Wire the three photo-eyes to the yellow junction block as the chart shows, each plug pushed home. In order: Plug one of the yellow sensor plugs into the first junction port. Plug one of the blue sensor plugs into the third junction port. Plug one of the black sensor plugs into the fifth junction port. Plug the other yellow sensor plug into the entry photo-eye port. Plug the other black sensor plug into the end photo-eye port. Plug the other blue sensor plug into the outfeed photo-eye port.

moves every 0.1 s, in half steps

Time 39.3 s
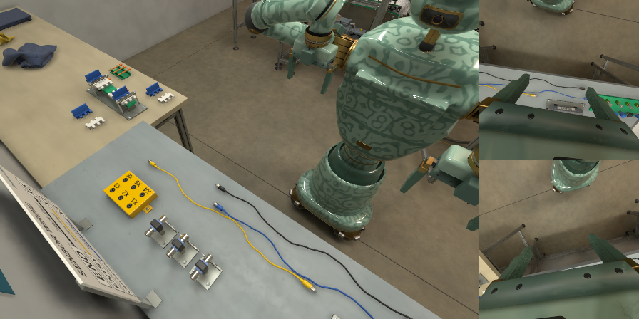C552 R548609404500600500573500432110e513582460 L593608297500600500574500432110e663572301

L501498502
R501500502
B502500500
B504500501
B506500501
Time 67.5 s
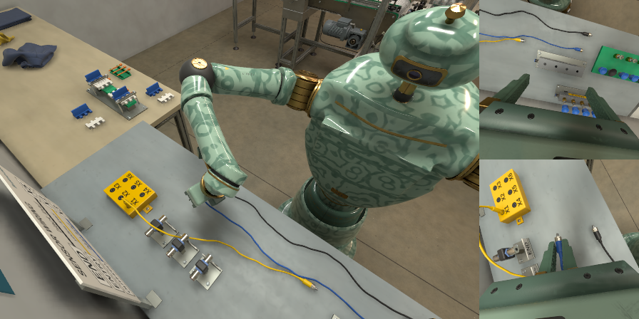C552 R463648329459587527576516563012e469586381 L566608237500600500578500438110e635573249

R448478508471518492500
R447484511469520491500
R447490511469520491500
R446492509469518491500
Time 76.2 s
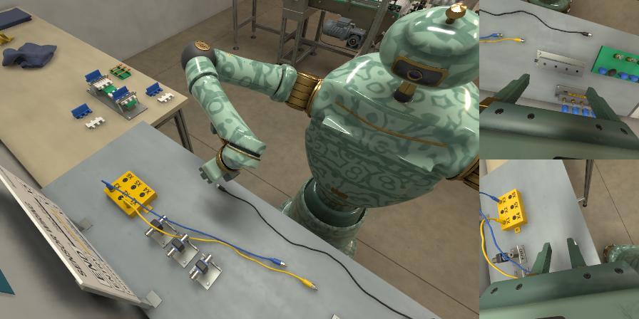C552 R474640341452582532568512572031e471579387 L567608237501600500578500438110e635572249

R559552493529482508500
R548548493523486506500
R534540496516490505500
R521528498510494502500
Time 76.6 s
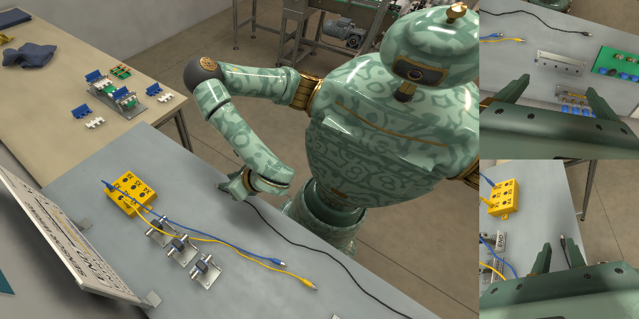C552 R485650340443572540559502581031e475579368 L566608237501600500578500438110e635572249

R513518500504496500500
R506508499502498499500
R504504500
R503500501500500500500
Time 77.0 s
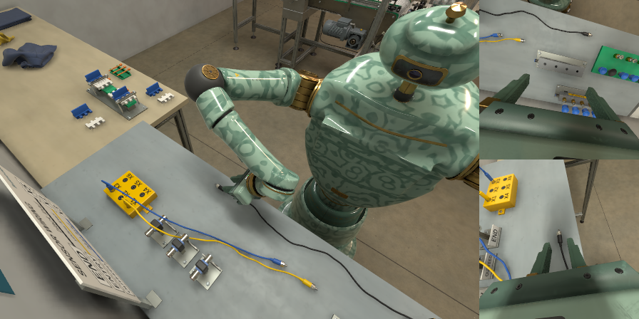C552 R487653339443571541558500582031e476581365 L566608237501600500578500438110e635572249

hold
hold
hold
R490510507500502500500
R479520515500504500500
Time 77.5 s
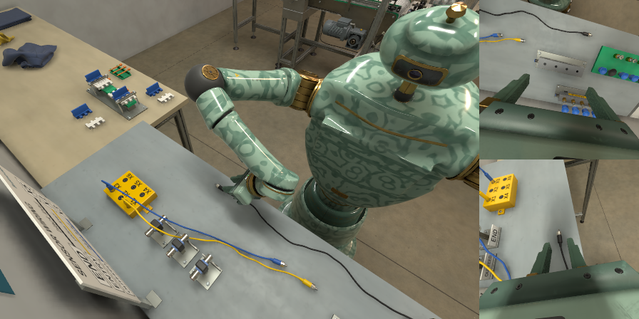C552 R486654340443571541558500581031e475581365 L567608237500600500578500438110e635572249

R468532521500506500500
R465540524500508500500
R475542517e480546519
R488538508500502500500
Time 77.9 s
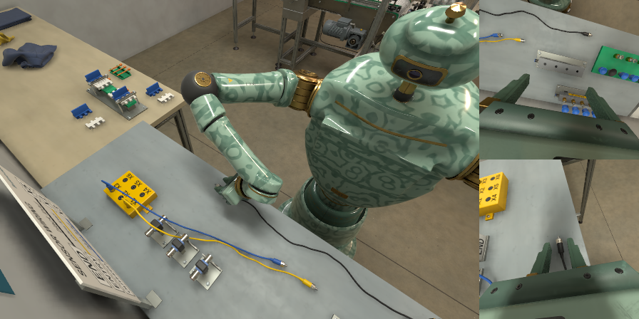C552 R479662344445571544562499579031e471589370 L566608237500600500578500438110e635573249

R497526504
R501514502
hold
hold
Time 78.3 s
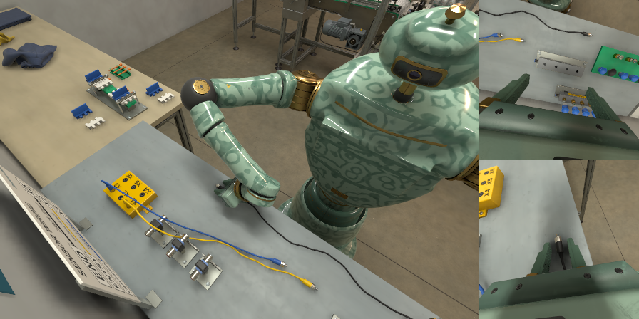C552 R479666345445570544562500578031e470593370 L566608237500600500578500438110e635573249

hold
R503502501500500500469
hold
hold
hold
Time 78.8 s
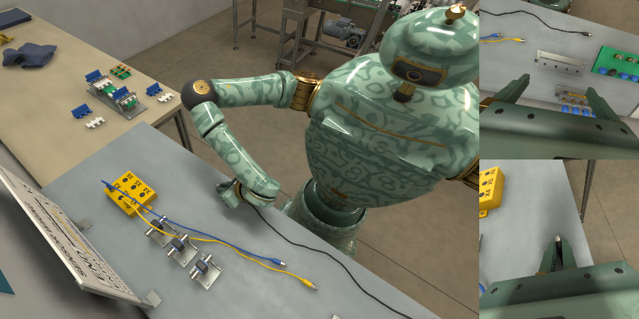C552 R479666344444570544562500578013e470592370 L566608237501600500578500438110e635573249

R499492503496502497500
R492476502490506494500
R481456498481510494500
R472440498474516493500
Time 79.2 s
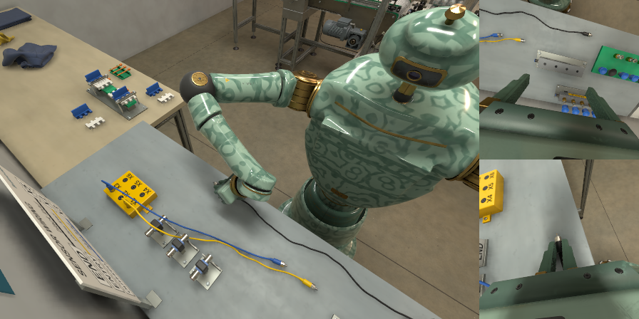C552 R477661344448575541565504575012e469590377 L566608237501600500578500438110e635573249

R466438499470520490500
R463446498469520491500
R459458498469520491500
R459468498469518491500
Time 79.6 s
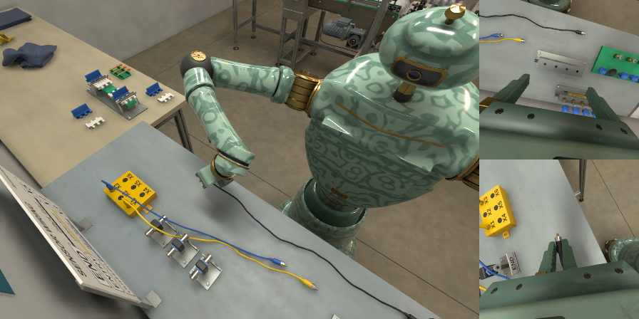C552 R469649344460587529577515562012e467588395 L566608237500600500578500438110e635573249

R457474499469518491500
R455480500469520491500
R453488501469520491500
R453492499467518492500
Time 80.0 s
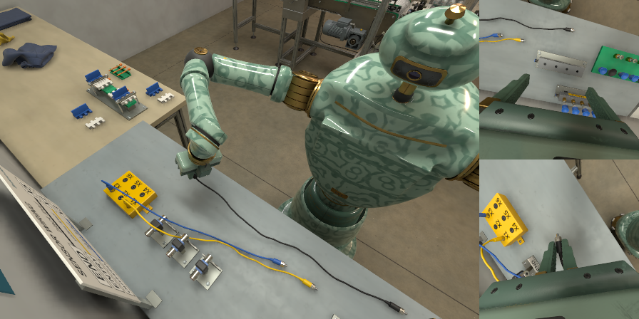C552 R458645344469594512586522546012e468594409 L566608237500600500578500438110e635573249

R453492499467518492500
R453492499469520491500
R453492499469520491500
R453492499468520489500
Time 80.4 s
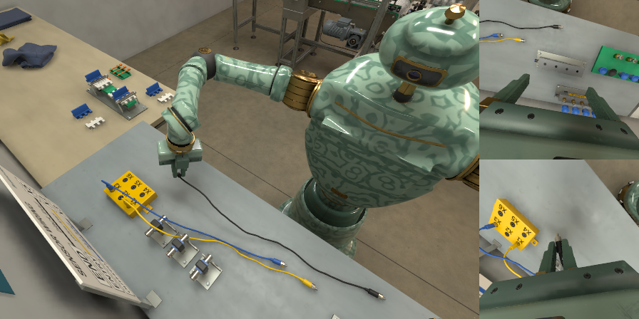C552 R448643344476597493593525527012e469599418 L566608237500600500578500438110e635573249

R451492500466518490500
R451492500467518492500
R453490499469520491500
R453490499469520491500
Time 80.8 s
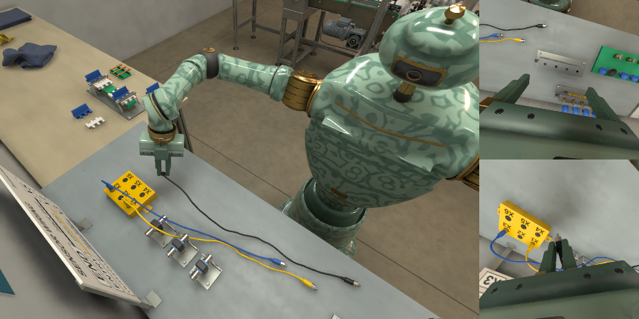C552 R436642344480594473597522507012e472602425 L566608237500600500578500438110e635573249

R450490498467520492500
R448492499466520490500
R446496500468520489500
R446502500469520491500
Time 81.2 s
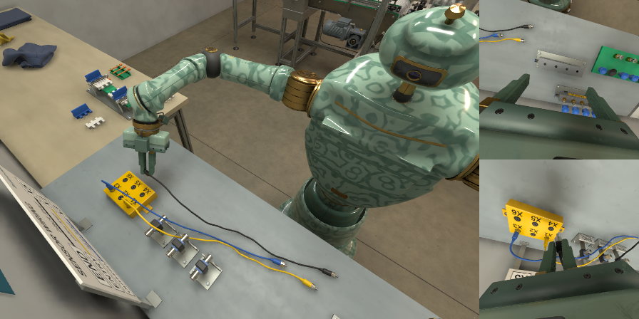C552 R425640344481586453598515488012e473604429 L566608237500600500578500438110e635573249

R446512500469520491500
R445522501467518492500
R449526501471516492500
R461526502479514495500
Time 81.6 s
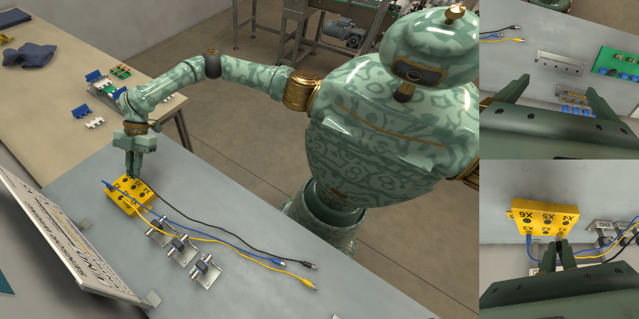C552 R413645344479575438596504472012e474606431 L566608237500600500578500438110e635573249

R475520499487510496500
R487512500492504497500
R494508501496502500500
hold
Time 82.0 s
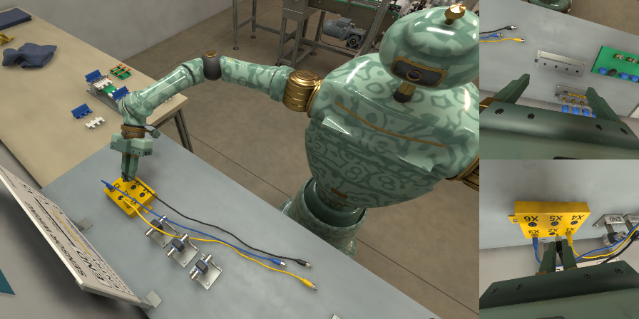C552 R409648344477571433595500468012e474607430 L566608237500600500578500438110e635573249

hold
R500498500
hold
hold
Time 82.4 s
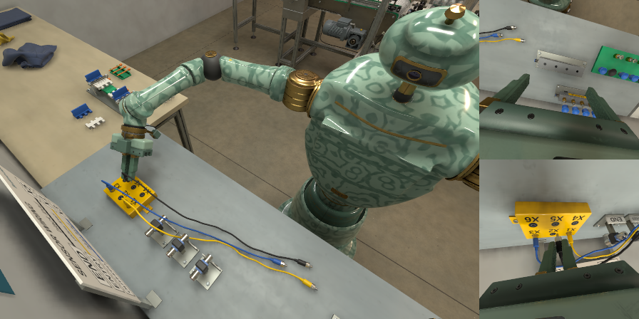C552 R408648344477571433595500468012e474607430 L566608237501600500578500438110e635573249

hold
R500512500
R500522500499500498500
R501520502
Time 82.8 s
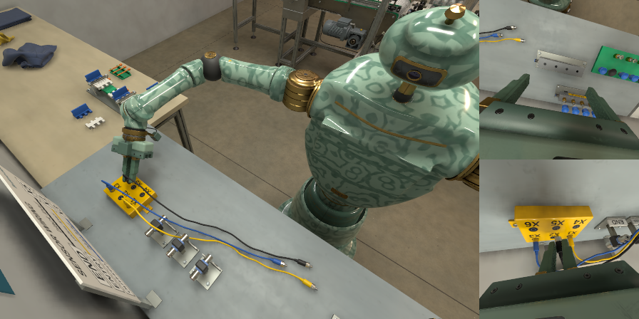C552 R408651344478571433595500468012e473608430 L566608237501600500578500438110e635573249

R501514502
R501508502
R500508500
R500510500
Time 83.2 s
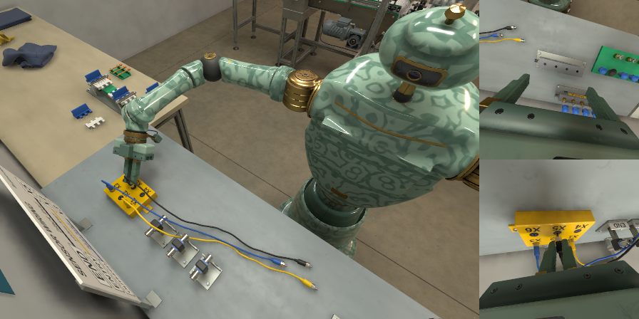C552 R408654344478571433595499468013e473608430 L566608237501600500578500438110e635573249

R501510502
R501508502
hold
hold
hold
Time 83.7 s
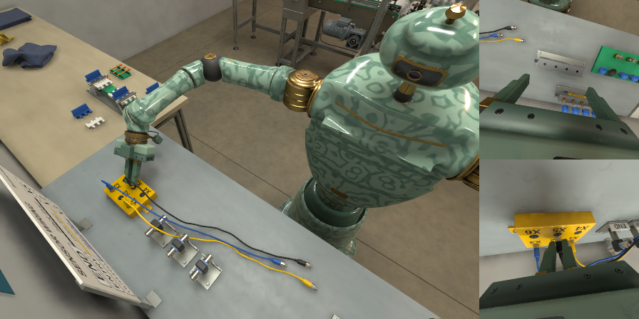C552 R408654344477570433595500468012e473608430 L567608237500600500578500438110e635573249

R500514500
R499522498504500500500
R499526498
R499530498505500497500
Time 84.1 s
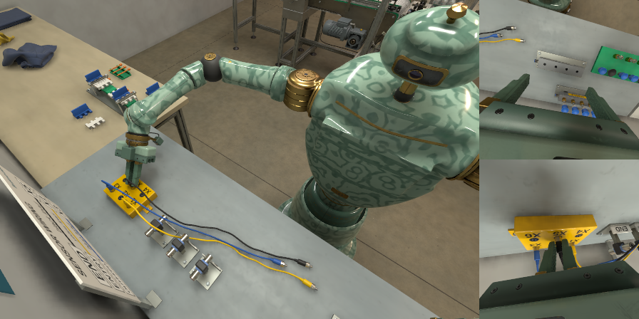C552 R408656344477570433595500467013e473609429 L567608237500600500578500438110e635573249

hold
R497524499
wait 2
R500514500504500498500
R500504500502500499500
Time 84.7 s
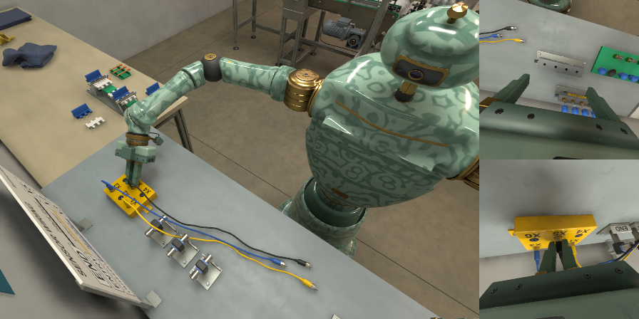C552 R408656344477570433594500467012e473609429 L567608237500600500578500438110e635573249

R500498500
R501494502
R501492502
R501492502498500501500
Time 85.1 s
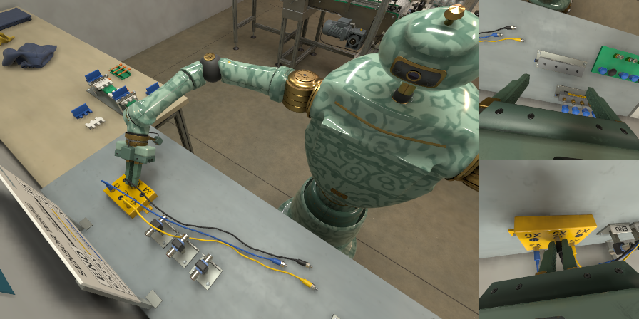C552 R408656344477571434595500468012e473609429 L566608237501600500578500438110e635573249

hold
hold
R501492502498500501519
hold
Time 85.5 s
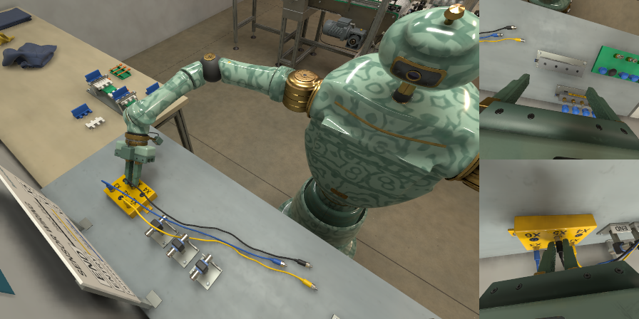C552 R408655344477571433595500468030e473609430 L566608237501600500578500438110e635573249

hold
hold
R501500502
R505486515
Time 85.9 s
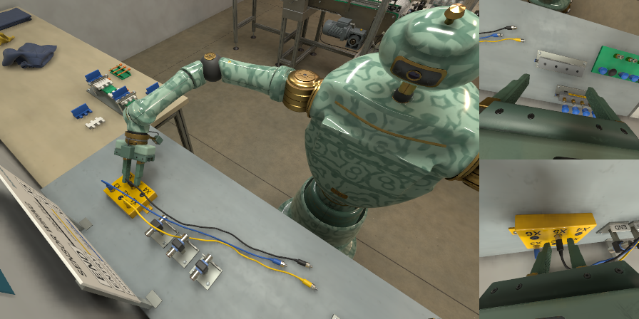C552 R408655344477570433595500468031e474608430 L566608237501600500578500438110e635573249

R514466529500498500500
R532446533503492501500
R551436526505486502500
R570444496508480503500
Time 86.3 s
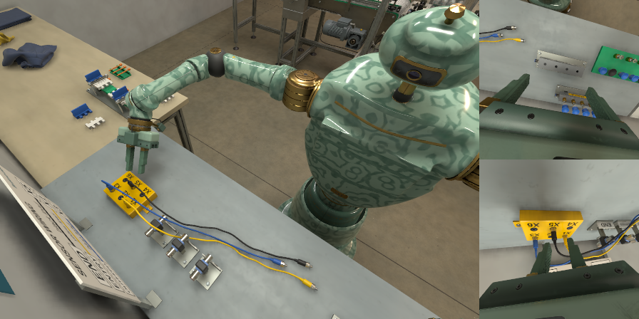C552 R413647350479571433596501471031e478608437 L566608237501600500578500438110e635573249

R583456465510476502500
R586466449511474504500
R587472447511472504500
R591476445510472502500
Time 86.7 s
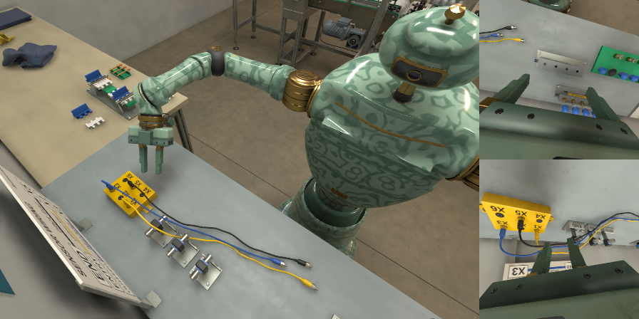C552 R433637341490576436599505491031e477607436 L566608237501600500578500438110e635573249

R590480443510474502500
R592486442511472504500e478484462
R590492443511472504500e478480457
R591496445510474502500e477480451
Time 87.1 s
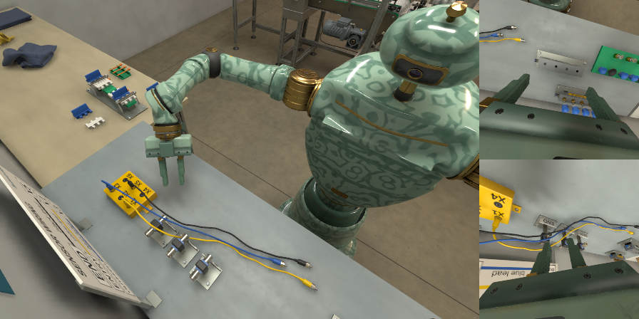C552 R452634328500581441599508511031e473603428 L566608237500600500578500438110e635572249

R589500446510474502500e478482444
R589498446511474504500
R589498446511474504500
R589498446510474502500
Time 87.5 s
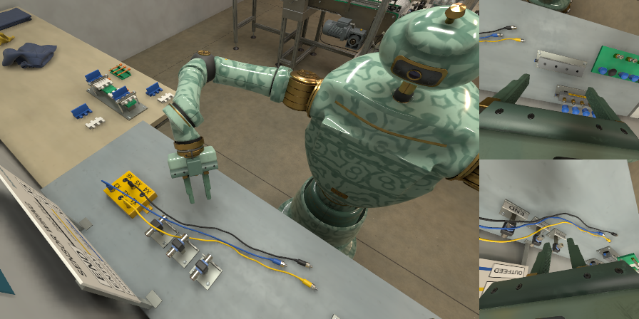C552 R471634316509586449595508531031e468599414 L566608237501600500578500438110e635572249

R589500446510474502500
R587500447509474504500e493470416
R587498447509474504500
R589496446508474503500
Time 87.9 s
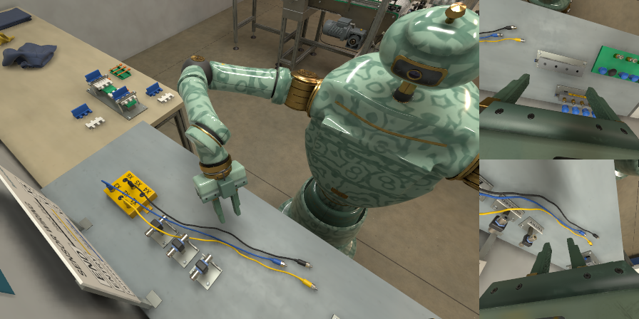C552 R491634303516589458587507549031e466593396 L566608237501600500578500438110e635572249

R586500445510476502500
R585504446510476502500
R584508449508476503500
R581514452508476503500
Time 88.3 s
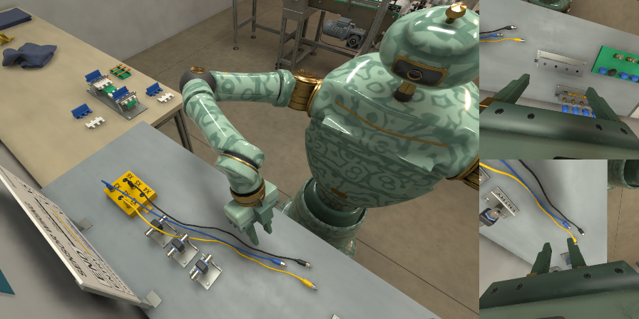C552 R509635291521593469576504565031e470590374 L566608237501600500578500438110e635572249

R578524454508478503500
R571534455505482502500
R566542458505484502500
R562548462504484503500
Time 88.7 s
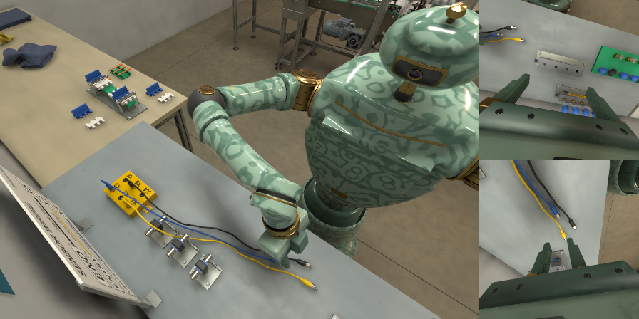C552 R525642281524595478565501576031e477591356 L566608237501600500578500438110e635572249

R557550467504486503500e536518439
R545544473503490501500
R534536478503492501500
R522526486500494500500
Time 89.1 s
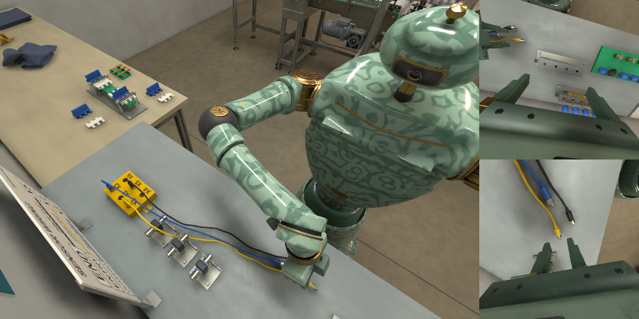C552 R536652274524596483558499581031e484596344 L566608237501600500578500438110e635573249

R514514493500496500500
R507506496
hold
hold
